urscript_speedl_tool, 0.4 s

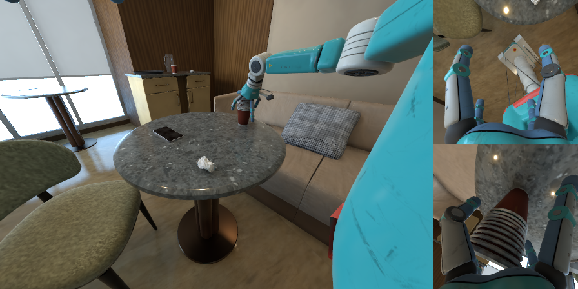R 137 189 710, -13 87 48, -96 2 -29, 105, tips 0 -59 123, 96 0 109, 0 59 123, -95 0 109. L -152 -63 144, 0 100 0, 70 0 72, 126, tips 0 73 123, 73 0 123, 0 -73 123, -73 0 123. Camera 278, 0 49 87, 100 0 0

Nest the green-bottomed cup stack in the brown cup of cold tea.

speedl(in_tool([-0.039, -0.001, -0.068, 0.00, 0.00, 0.00]), a=5) # right
rq_move(42) # right
set_thumb([0.000, 0.000, 0.000]) # right
set_index([0.000, 0.000, 0.000]) # right
set_middle([0.000, 0.000, 0.000]) # right
set_ring([0.000, 0.000, 0.000]) # right
speedl(in_tool([0.000, 0.000, 0.000, 0.00, 0.00, 0.00]), a=5) # left
rq_move(0) # left
set_thumb([0.000, 0.000, 0.000]) # left
set_index([0.000, 0.000, 0.000]) # left
set_middle([0.000, 0.000, 0.000]) # left
set_ring([0.000, 0.000, 0.000]) # left
